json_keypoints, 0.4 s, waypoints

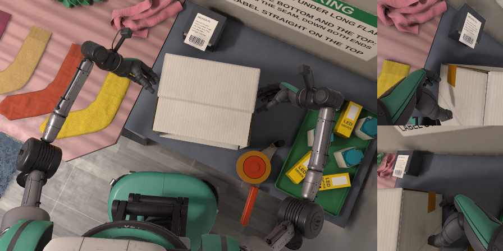R 493 -334 111, -37 80 -47, 69 -11 -72, 80, tips 15 -1 124, 21 94 125, 4 94 125, -13 95 121, -27 95 107. L 523 12 111, -57 -72 -39, -56 0 83, 80, tips 15 1 124, 21 -94 126, 4 -94 125, -13 -95 122, -27 -96 107. Base. Camera 269 -131 1199, 12 2 -99, 8 -100 -1
{"right": {"points": [536.6, -430.1, 167.9, 458.1, -328.5, 147.3, 527.4, -339.1, 75.5], "thumb": [14.8, -1.1, 124.2], "index": [20.8, 94.3, 125.1], "middle": [3.9, 94.2, 125.5], "ring": [-12.6, 94.5, 121.4], "little": [-27.2, 95.2, 106.9]}, "left": {"points": [591.6, 98.9, 157.3, 495.0, 11.9, 152.5, 551.1, 12.0, 69.4], "thumb": [15.3, 1.0, 124.5], "index": [20.7, -94.3, 125.7], "middle": [3.9, -94.4, 125.1], "ring": [-12.8, -94.9, 121.9], "little": [-27.4, -95.8, 106.7]}, "base": [0.0, 0.0, 0.000]}

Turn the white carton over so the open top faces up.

{"right": {"points": [516.1, -439.5, 179.6, 447.0, -338.8, 134.9, 533.8, -350.8, 86.1], "thumb": [15.0, -0.5, 124.3], "index": [20.9, 93.6, 125.3], "middle": [3.9, 93.6, 125.5], "ring": [-12.5, 94.6, 121.4], "little": [-27.2, 96.0, 106.9]}, "left": {"points": [572.4, 111.9, 173.4, 482.6, 23.1, 142.1, 560.0, 23.9, 78.4], "thumb": [15.8, 0.6, 124.5], "index": [20.6, -94.2, 125.8], "middle": [4.0, -94.1, 125.2], "ring": [-12.7, -94.3, 121.9], "little": [-28.2, -95.9, 106.3]}, "base": [0.1, 0.0, 0.000]}
